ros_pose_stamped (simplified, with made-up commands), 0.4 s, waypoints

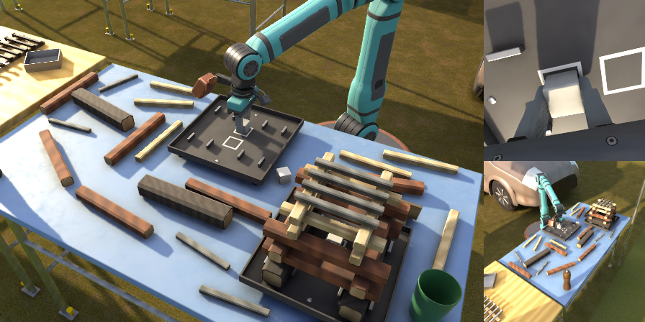R 502 -299 47, 0 0 -100, 100 -7 0, 34. Base. Camera 1443 125 849, -67 -31 -68, -41 91 -1
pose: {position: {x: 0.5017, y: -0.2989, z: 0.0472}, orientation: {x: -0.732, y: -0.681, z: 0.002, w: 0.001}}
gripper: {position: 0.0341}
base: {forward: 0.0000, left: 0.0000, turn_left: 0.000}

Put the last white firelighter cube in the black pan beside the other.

pose: {position: {x: 0.5015, y: -0.2989, z: 0.0506}, orientation: {x: -0.733, y: -0.680, z: 0.002, w: 0.001}}
gripper: {position: 0.0480}
